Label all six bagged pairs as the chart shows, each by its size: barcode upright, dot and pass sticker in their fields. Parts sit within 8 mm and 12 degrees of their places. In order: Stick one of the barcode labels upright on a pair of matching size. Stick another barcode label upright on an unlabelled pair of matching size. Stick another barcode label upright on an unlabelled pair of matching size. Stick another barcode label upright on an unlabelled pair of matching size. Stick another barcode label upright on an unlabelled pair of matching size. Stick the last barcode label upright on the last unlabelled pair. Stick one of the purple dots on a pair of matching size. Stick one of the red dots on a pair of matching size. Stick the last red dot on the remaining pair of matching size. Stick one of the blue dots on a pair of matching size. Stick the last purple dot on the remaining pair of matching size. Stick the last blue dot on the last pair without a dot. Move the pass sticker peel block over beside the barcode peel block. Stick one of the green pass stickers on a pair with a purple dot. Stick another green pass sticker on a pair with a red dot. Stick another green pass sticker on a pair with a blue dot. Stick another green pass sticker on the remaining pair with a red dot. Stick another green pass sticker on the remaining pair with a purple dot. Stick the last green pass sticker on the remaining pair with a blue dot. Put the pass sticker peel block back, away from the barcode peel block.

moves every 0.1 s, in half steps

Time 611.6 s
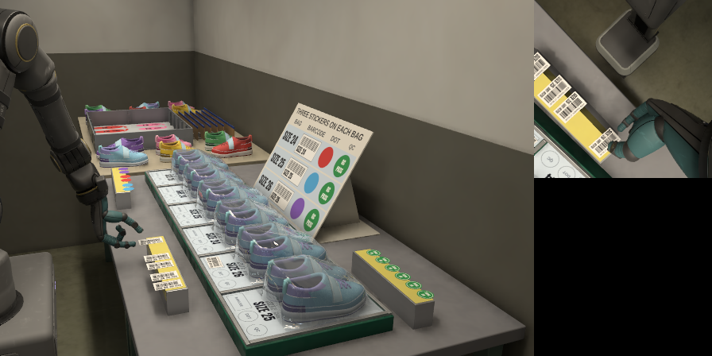C517 R429612514582550529453587482011t513523604i513556605m505537563e400507457

R519514503
R519504503
R519500503
hold
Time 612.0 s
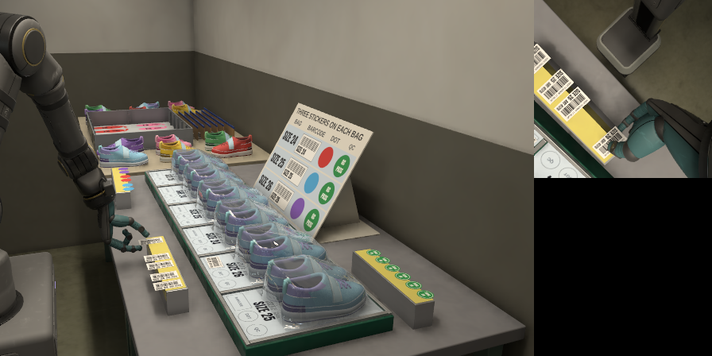C517 R433614515582550529453587482011t513523604i513556605m505537563e401508459

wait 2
R502500500
hold
Rt500503500i500497500
R500498498t500505500i500495500
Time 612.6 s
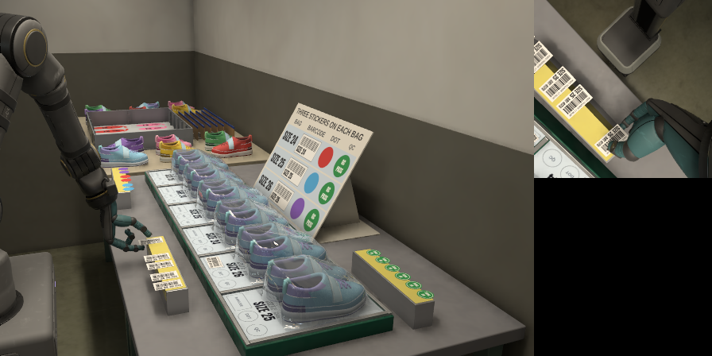C517 R433614515582550529453587482009t513524604i513555605m505537563e402508459

R500496498i500495500
R498496498t500504500i501494500
R498496498t500504500i501494500
R497496496t500504500i501494500
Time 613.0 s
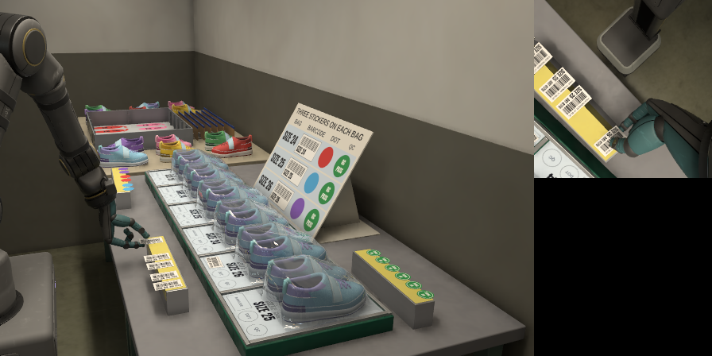C517 R433614515582550529453587482000t513529604i514548606m505537563e401508458

R497496496t500504500i501494500
Rt500504500i501495499
R500496498t500504500
hold
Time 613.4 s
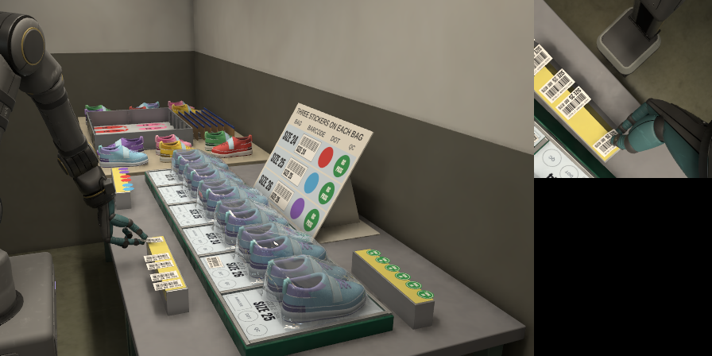C517 R432613515582550529453587482000t513533605i514544605m505537563e401507458

Rt500503499i500496499m500500499
Rt500506497i501492497m500500497
hold
R502490500t500507498i501492497m500500497
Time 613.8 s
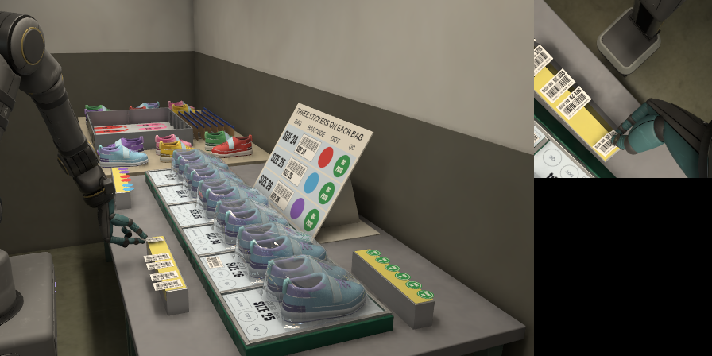C517 R432613515582550529453587482000t513533604i514542605m505537560e401507458

R502480500t501507498m500500497
R504468499
R504462499m500500497
R502470498
